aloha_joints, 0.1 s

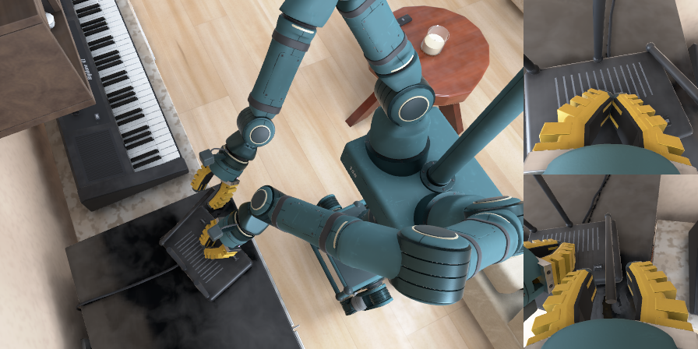R joints 14 20 15 127 7 -14 142, 575 -160 86, 74 26 -63, 33 -94 0, 35. L joints -12 47 21 108 65 -45 112, 616 -57 44, 75 -5 -66, -7 -100 0, 0. Torso joints 172. Camera 607 199 968, -17 -36 -92, -91 42 0
[-0.209, 0.815, 0.369, 1.893, 1.131, -0.794, 1.960, 0.00, 0.241, 0.345, 0.254, 2.220, 0.130, -0.240, 2.473, 0.40, 0.172]

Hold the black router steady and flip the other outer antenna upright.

[-0.208, 0.830, 0.365, 1.884, 1.127, -0.791, 1.962, 0.00, 0.244, 0.349, 0.256, 2.214, 0.127, -0.238, 2.473, 0.00, 0.171]
